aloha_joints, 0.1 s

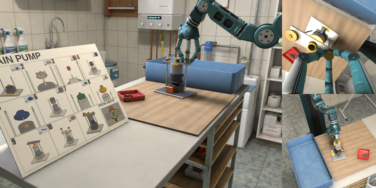R joints -19 38 84 -9 -83 -168, 601 163 177, 0 0 -100, -100 -9 0, 25, tips 0 -21 153, 19 11 153, -18 10 153. Torso joints 811. Base. Camera -91 1160 371, 67 -68 -29, -71 -70 2
[-0.335, 0.660, 1.474, -0.159, -1.451, -2.935, 0.17, 0.000, -0.021, 0.153, 0.019, 0.011, 0.153, -0.018, 0.010, 0.153, 0.811, 0.000, 0.000, 0.000]

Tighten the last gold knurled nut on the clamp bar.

[-0.352, 0.666, 1.462, -0.252, -1.470, -2.810, 0.06, 0.000, -0.018, 0.151, 0.015, 0.009, 0.151, -0.013, 0.007, 0.150, 0.811, 0.000, 0.000, 0.000]
